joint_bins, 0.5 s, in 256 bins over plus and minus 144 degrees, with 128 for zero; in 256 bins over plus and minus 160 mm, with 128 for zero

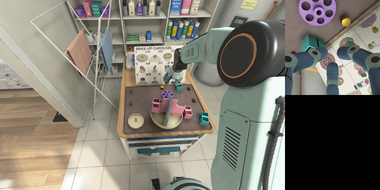R joints 1 24 96 -4 30 -15, 601 -22 1022, 39 -5 -92, 88 30 36, 17, tips 0 -17 146, 14 8 146, -14 8 146. Torso joints 286. Base. Camera 49 205 1533, 64 -4 -76, -6 -100 0

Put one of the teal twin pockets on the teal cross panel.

130 138 120 112 131 136 31 128 128 128 128 128 128 128 128 128 128 128 128 128
